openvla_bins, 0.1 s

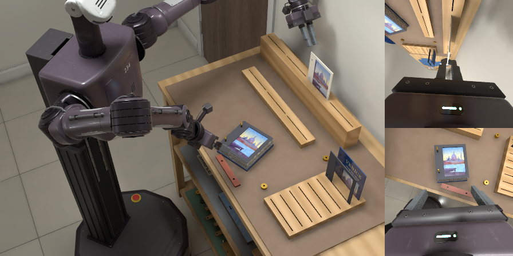R 70 47 1760, 49 27 83, 72 42 -56, 110. L 428 -308 1881, 34 94 9, 90 -35 24, 12. Base. Camera 1498, -6 -67 -74

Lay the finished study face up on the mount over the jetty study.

128 128 128 128 128 128 255 131 139 132 128 128 128 38 128 128 128
